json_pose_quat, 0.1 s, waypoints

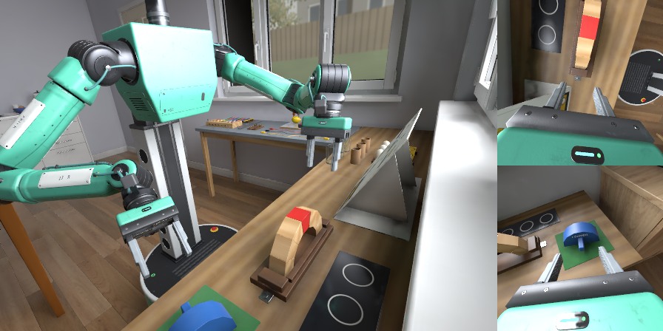R 502 -400 105, 79 -21 -58, -26 -96 0, 73. L 656 -14 194, 0 -18 -98, -100 0 0, 54. Base. Camera 867 -570 430, -59 72 -37, 79 61 -8
{"right": {"position": [0.502, -0.400, 0.105], "rotation": [0.060, 0.881, -0.118, 0.455], "gripper": 0.073}, "left": {"position": [0.656, -0.014, 0.194], "rotation": [0.065, 0.703, -0.705, 0.066], "gripper": 0.054}, "base": [0.000, 0.000, 0.000]}

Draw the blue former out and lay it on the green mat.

{"right": {"position": [0.491, -0.396, 0.123], "rotation": [0.062, 0.879, -0.119, 0.457]}, "left": {"position": [0.656, -0.013, 0.194], "rotation": [0.064, 0.703, -0.705, 0.068]}}
